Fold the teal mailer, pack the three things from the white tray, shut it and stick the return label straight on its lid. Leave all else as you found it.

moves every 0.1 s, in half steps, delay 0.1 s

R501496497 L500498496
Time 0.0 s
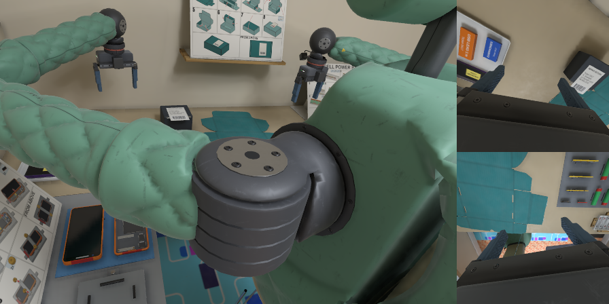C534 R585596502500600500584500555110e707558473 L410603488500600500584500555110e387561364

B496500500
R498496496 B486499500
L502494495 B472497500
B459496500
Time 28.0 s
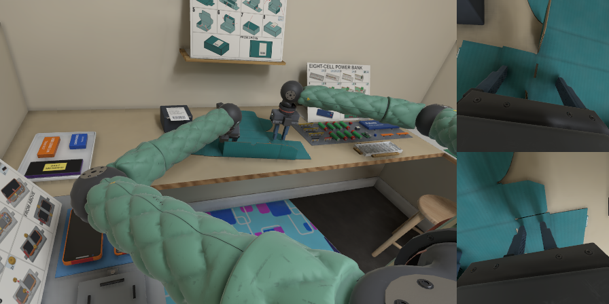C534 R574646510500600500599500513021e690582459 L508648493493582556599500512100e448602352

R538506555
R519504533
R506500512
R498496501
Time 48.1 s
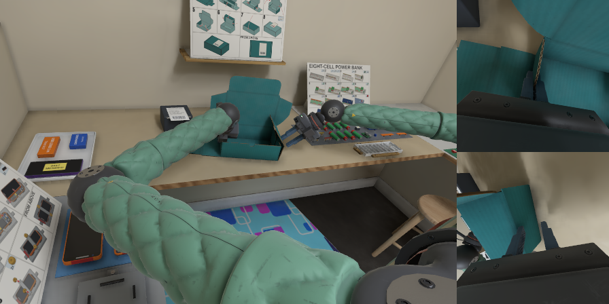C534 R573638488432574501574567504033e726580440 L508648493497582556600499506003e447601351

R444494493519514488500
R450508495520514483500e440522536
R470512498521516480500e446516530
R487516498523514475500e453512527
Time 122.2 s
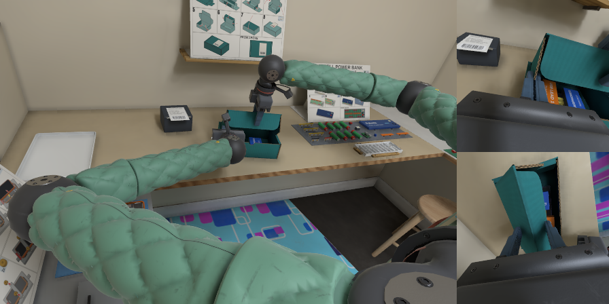C534 R539616486496598521509521403048e667568467 L510626482490520598599499510002e433596335

hold
L500494496504502498512
hold
hold
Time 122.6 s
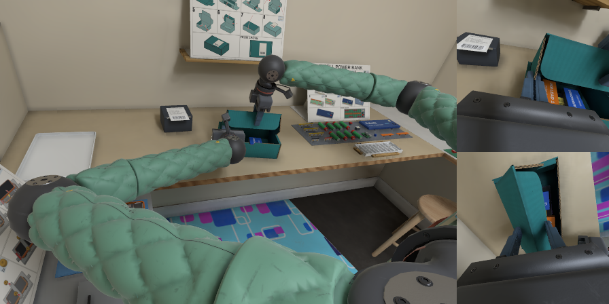C534 R539616487496598521509522403048e667568467 L510626482490520598599499510002e433596335

hold
hold
hold
hold
hold
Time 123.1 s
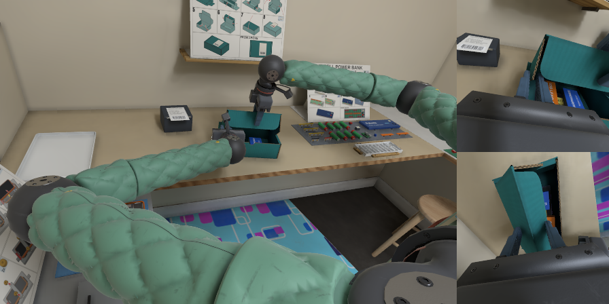C534 R539616487496598521509522403048e667568467 L510626482491519598600498510014e433596334

L502496490
L506490463500498500500
L505486441499496498500e487502475
L502484438497496499500e485494476
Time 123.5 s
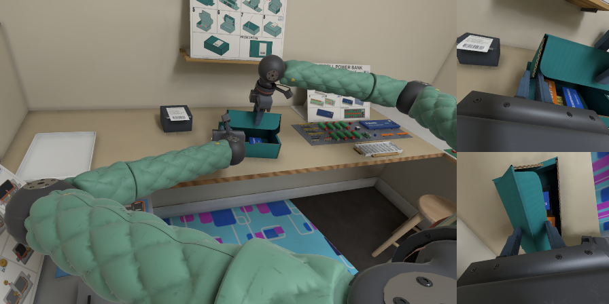C534 R539616487496598521509522403048e667568467 L511625479490519598599498510014e432597333

R500502496504500500500 L493486456495498507508e485482483
R501514488519500501500 L481492481492502520500e487466496
R501526484532500501500 L468496503491506530500e488448506
R501532481538500503500 L462498513489506535500e490444512
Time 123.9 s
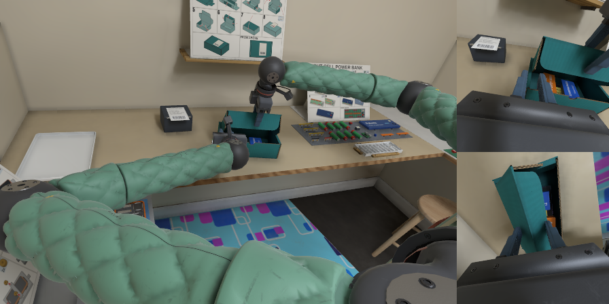C534 R539617486496596527509527404048e668568467 L510623470488522597599505511022e428592328

R501532484538500503500 L459496517489506535500e495444516
R502534486538498503500 L457496518489506535500e495440516
R500530487529498503503 L459496517488506533500
R501516488508500503500 L460496519488506533500
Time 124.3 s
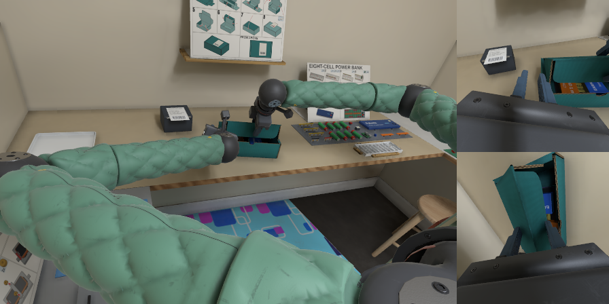C534 R540623483495587549508550414048e668571467 L502623473487525596596528506022e426579330

R501504488486500498506 L460496519489506535500
R501496488471500497500 L457496518489504535500e508448523
R501494488467500497508 L458498515488504533500e507444521
R502494486467500497500 L457496518489506535500e510450524
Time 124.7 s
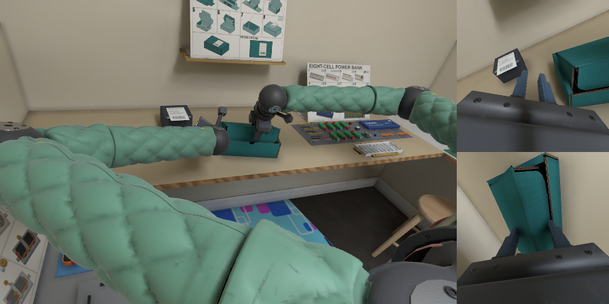C534 R540627481494588548508548413058e668572467 L492623478483530594584554498022e426567333

R501498484471500497500e489508501 L459498517488506533500e512454523
R501508484476500497500 L457494518489506535500e513452525
R499518485481500499500 L461496516489506535500e516456526
R501520488486500498500 L456496516489506535500e519456528
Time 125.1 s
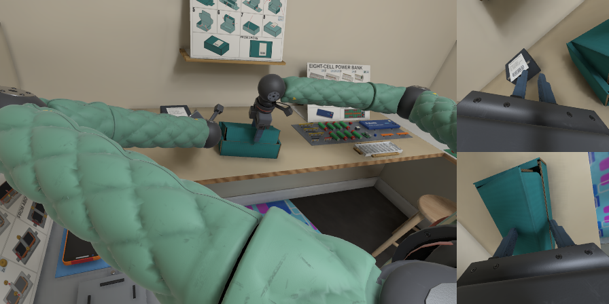C534 R540627479496596528509528405066e668572467 L483623483479533592567574489022e427555336

R500518491488500499500 L459498517488504533500
R501514493491500500500 L462500518489504535500
R500512496495500498500 L468502517489506535500
R500514496495500498500 L470508516488506533500
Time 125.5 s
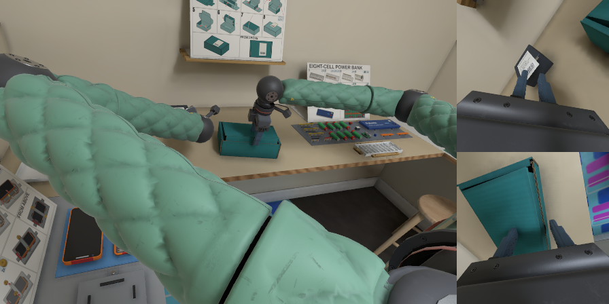C534 R540631477496598520509520402066e668575466 L474623487474534590545587480022e431545341

R500512496 L473512517488506533500
R501510497e491504500 L475522517489506535500e525506539
R501506497 L485524515491504530500e519524533
R499502498 L492514506495502516500e510528520
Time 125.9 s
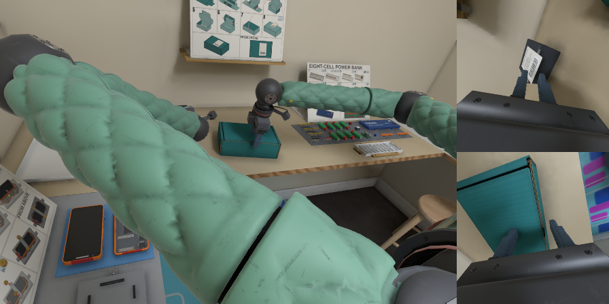C534 R540634477497598517509517402066e668576466 L469627491470534589520593470022e435541346

R501492497497500499500
R504460500496500500500
R514434510493500499500
R541434531490500498500
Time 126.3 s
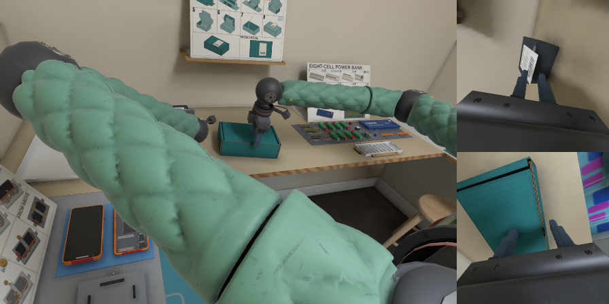C534 R540631477497599516509516402066e669574466 L467629493468534588513594468022e435543348

R567452551490500498460
R582466563490500498460 L499496498
R584474567488500499460
R585478568488500499460
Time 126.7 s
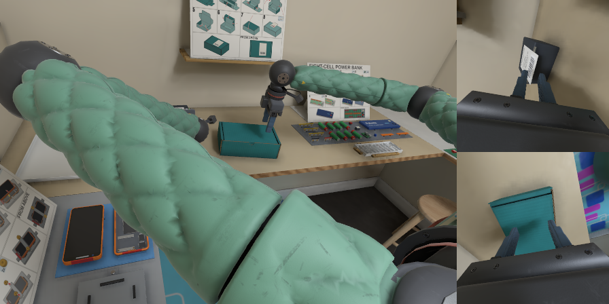C534 R553621487498600508509509401049e679570464 L468629492468534588513594468022e435543348

R582480566490500498472e541492488
R568482552493500499500e531490491
R552486538495500498500
R528492519
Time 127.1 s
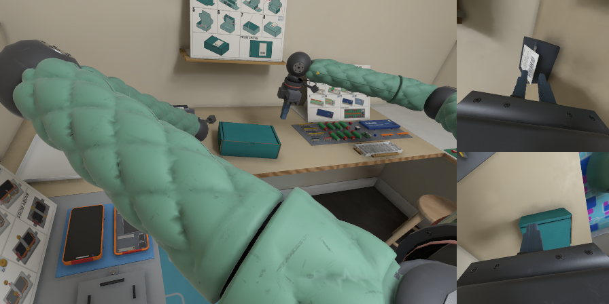C534 R570617502498600501509501400000e691567461 L467629492468534588513594468022e435543347

R507494505
hold
hold
hold
hold
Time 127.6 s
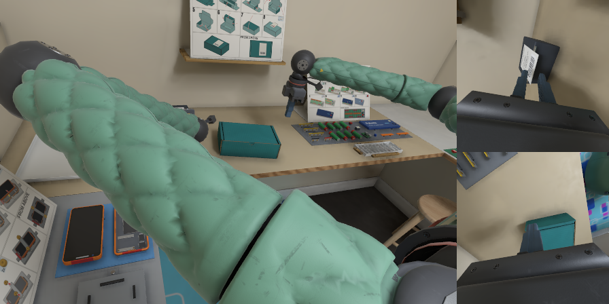C534 R574616504499600499509499400000e693566460 L467629492468534588513594468022e435543347

L502498499
R501496497
hold
hold
L492502515501498502500
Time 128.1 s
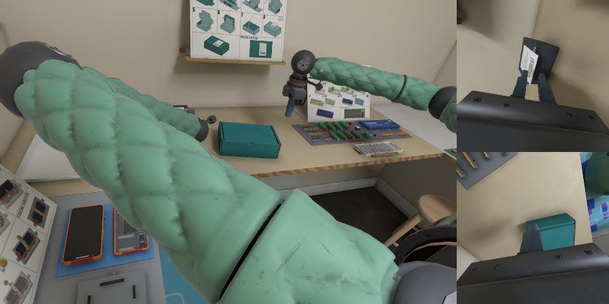C534 R574616504499600499509499400000e694566460 L468629493468534588513594468022e435543348

L484508533
L485512535
L487508523e522514529
L494502510e516512521
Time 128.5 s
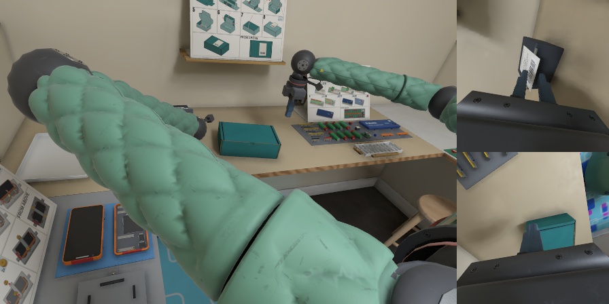C534 R574616505499600499509499400000e693566460 L465632499467534588512594468022e438546351

L498494501500500500487
L500492496
L500490496500500500479
L499488498
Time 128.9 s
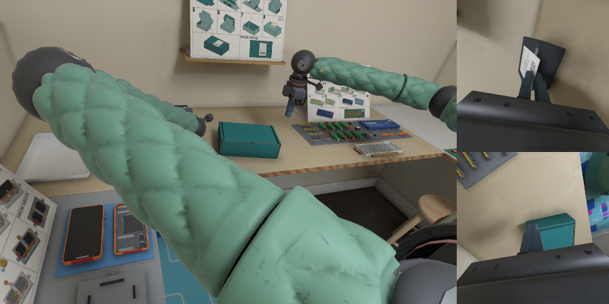C534 R574616504499600499509499400000e694566460 L465631500467534588512594468008e438545352

L501496497
L500500496
L500498496
L500490496
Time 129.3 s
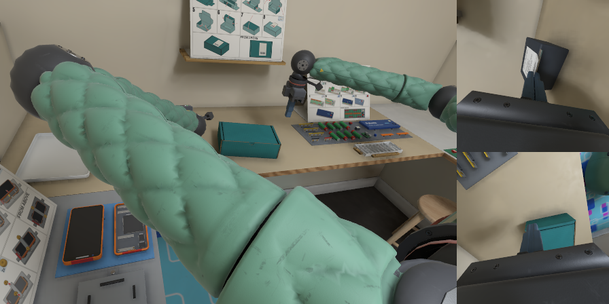C534 R574616505499600499509499400000e693566460 L464629500467533588512594469000e438545352

L500480496
L500466496
L502458495e511476508
L501450497e511472508
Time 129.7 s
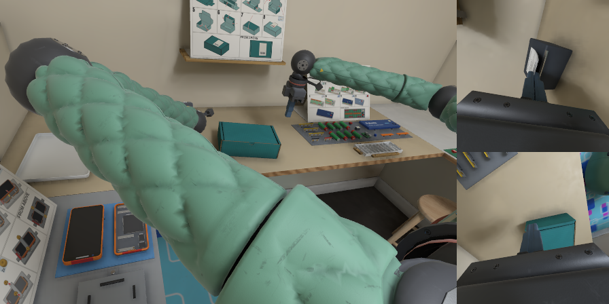C534 R574616504499600499509499400000e694566460 L464625500467534588512594468000e438542351

L502446499
L499446498
L498454496
L496470497
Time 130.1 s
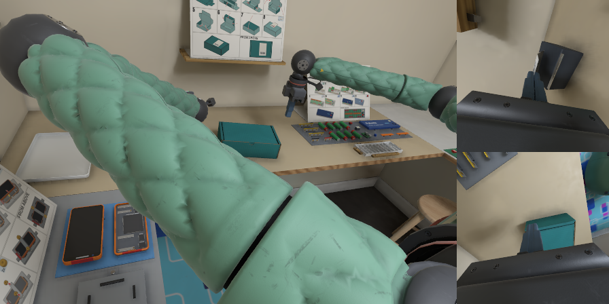C534 R574616504499600499509499400000e693566460 L465615500467534588512594468000e438534349

hold
hold
L501498497
hold
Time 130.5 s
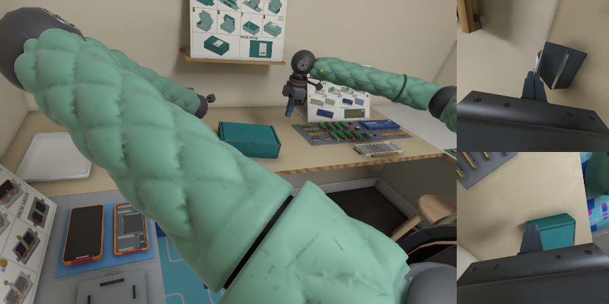C534 R574616504499600499509499400000e693566460 L464612500467534588512594468000e438532349

L515496494500502500500
L544494489500504500500e515504519
L570492484500506500500e519500524
L591492480501510502500e520502526
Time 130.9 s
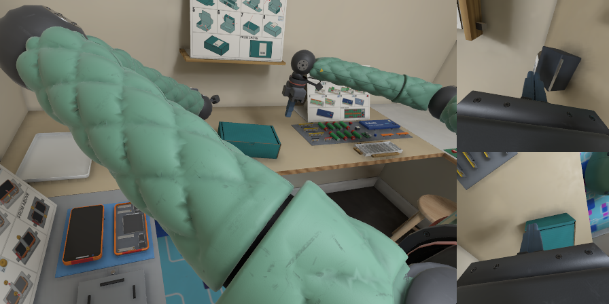C534 R574616504499600499509499400000e694566460 L471612499469534589512594468000e439531349

L599492478501510502500e524498528
L601492477500510500500e526502532
L602492479500510500500e526504532
L602494479500510500500e526506532
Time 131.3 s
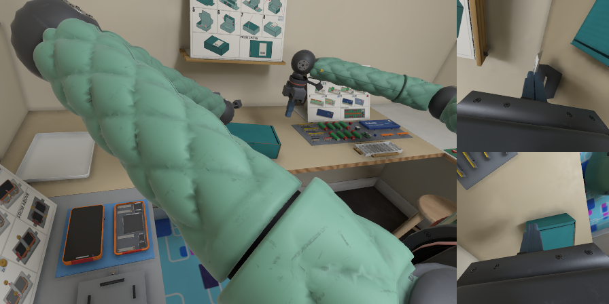C534 R574616504499600499509499400000e693566460 L492611495475534591509594467000e442529353

L603494478500510500500e529506534
L603494478500510500500e533506537
L602498476500512500500e533510537
L593504479500510500500e533514537
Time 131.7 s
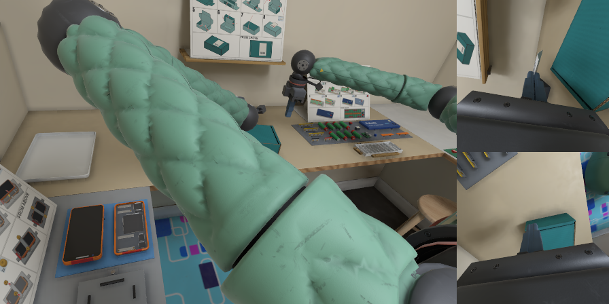C534 R574616504499600499509499400000e693566460 L514610490482534592506594466000e448528359

L591512480502510499500e534520539
L585514481502510499500
L576516481500508500500
L566516484500506500500
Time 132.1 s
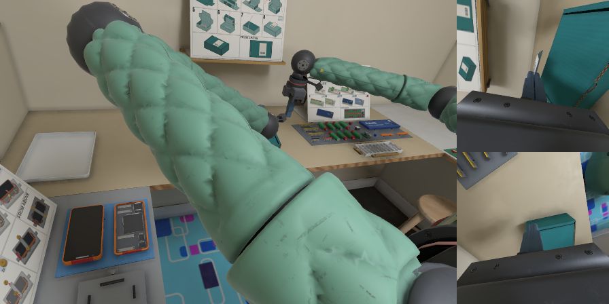C534 R574616505499600499509499400000e693566460 L533613486489534593504594466000e454530365

R486498494 L547522487500506500500e523528526
R463500490 L520530487e514528518
R439504487 L504536487e506536512
R420506485502500499500 L500540482e503540510
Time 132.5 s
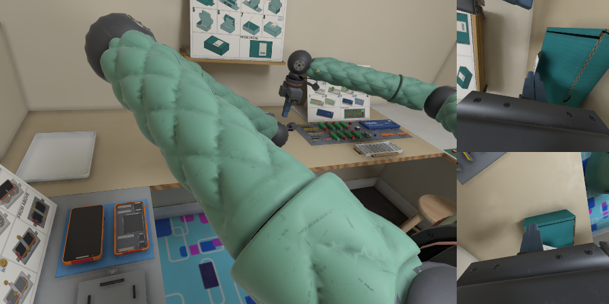C534 R571617504499600499509499400000e690567462 L542618484492534594502594466000e458534370

R413506485 L499536480
R410506484 L501530484
R415514484 L502526486
R421528483 L503518489
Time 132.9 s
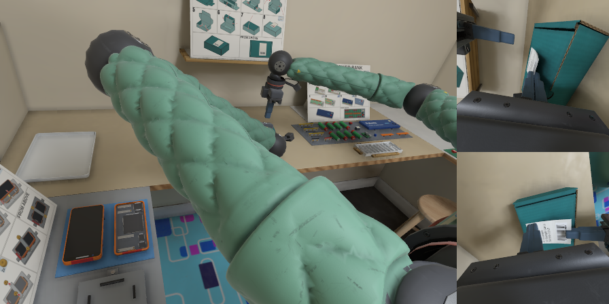C534 R550619501500600500509500400000e675568466 L542628481492534594503594466000e457540370

R443538487502502499500 L502508495
R469544493
R489534497
R499514498
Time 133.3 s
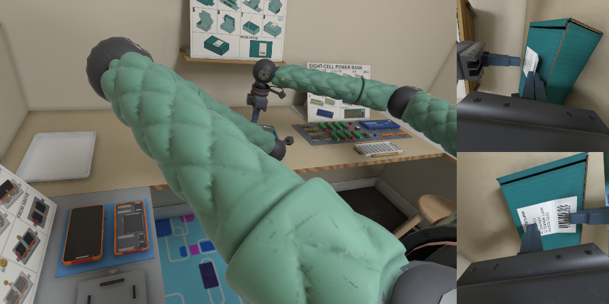C534 R540628499500600500508500400000e663573467 L542630480492534594502594466000e457543371

hold
hold
R500496496
R500500496 L498496496
R501510497 L498494496
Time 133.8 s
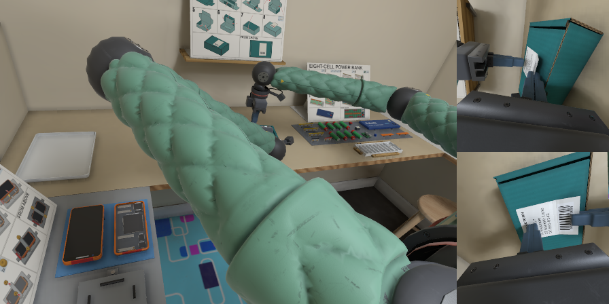C534 R540629499500600500508500400000e663574467 L542630480492534594502594466000e457543371

R499516498
R499516498
R499508498 L501492497500498500512
R501506497 L501492497
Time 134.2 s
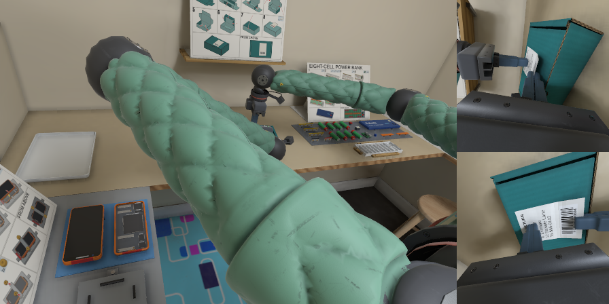C534 R540632499500600500508500400000e663575467 L542629480492534594503594466000e457543370

L500492496500500500500
hold
L500488482e503496501
L504474455e490484489
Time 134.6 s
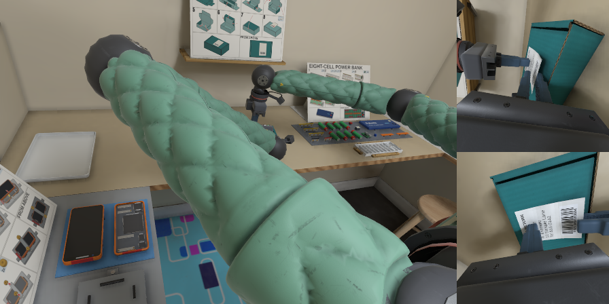C534 R540633499500600500508500400000e663575467 L542628480492534594503594466012e457542370

L504448439500500500528e479468477
L503424437e478450471
R500500496 L484416443e472442460
R501490493 L453426453e460448444
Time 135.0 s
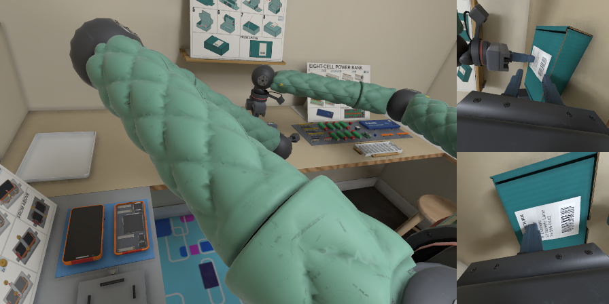C534 R540633499500600500508500400000e663575467 L543619469492534594503594466040e453534366

R501484477 L418442464e441462425
R503480453 L401462475e439478421
R504488451 L391472480e440486419
R504504464 L392478480e444492419
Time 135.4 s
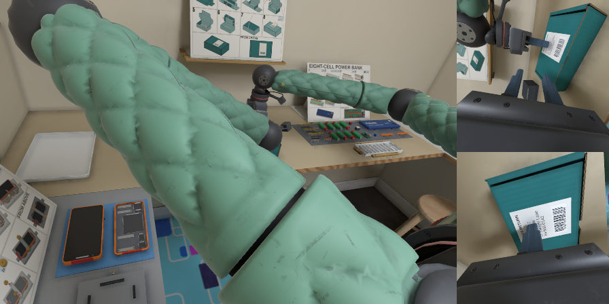C534 R541631494500600500508500400000e664574467 L528607462492534594503594466040e441523350

R502514478 L389476481e448494417
R500516491 L392478484e450498418
R500506496 L400480485e459500426
R500492491 L413482485e467502436
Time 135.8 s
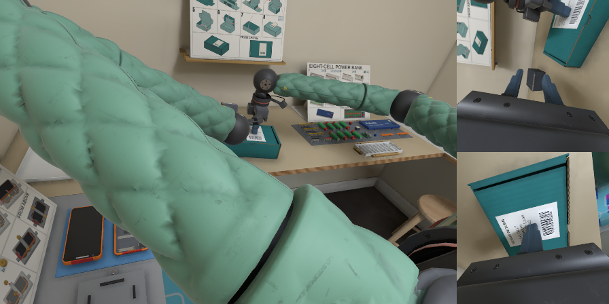C534 R541633490500600500508500400000e666576467 L504603458492534594503594466040e430520331

R501484477 L443486489e480506461
R505480457 L472492494e494506488
R505490453 Le501506506
R504504464
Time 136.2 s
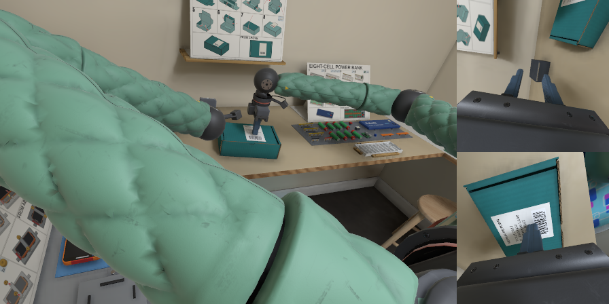C534 R541631485500600500508500400000e667575466 L491600456492534594503594466040e425519320

R503514480
R502518490
R500512496
hold
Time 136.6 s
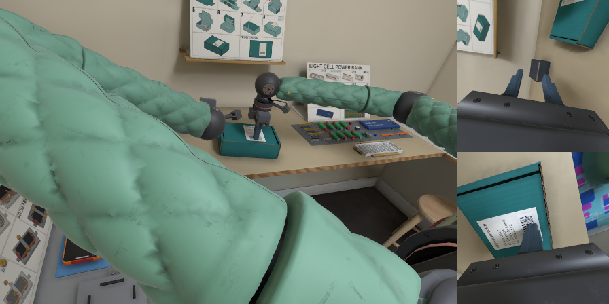C534 R542633480500600500508500400000e668576466 L491600456492534594503594466040e425519320

hold
hold
hold
R499476498
R502442499
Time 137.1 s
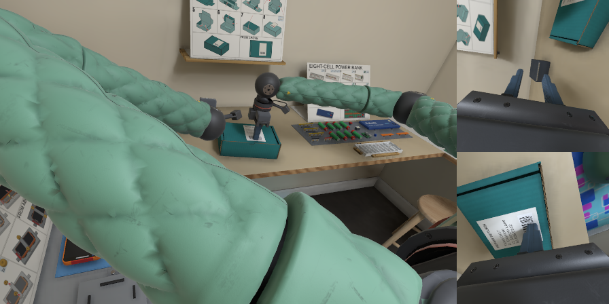C534 R542633480500600501508501400000e668576466 L491600456492534594503594466040e425519321

R516414501e505464504
R537408501500500500540e525460500
R562418506
R583440513
